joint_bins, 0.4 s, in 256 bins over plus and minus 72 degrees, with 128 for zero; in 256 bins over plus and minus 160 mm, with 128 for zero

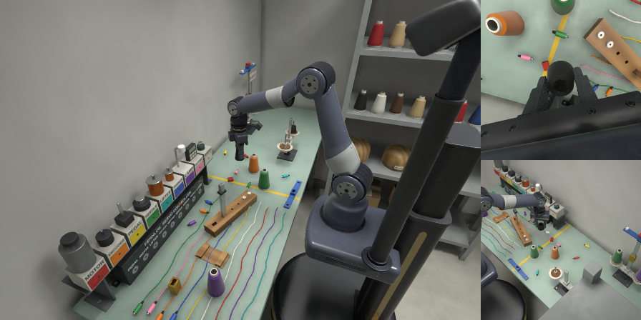R joints 12 34 79 0 68 -51, 527 -100 193, 0 0 -100, -62 78 0, 39. Torso joints 437. Base. Camera 125 785 830, 34 -75 -57, -92 -40 -2

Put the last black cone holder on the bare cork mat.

149 125 128 128 131 103 67 128 128 128 128
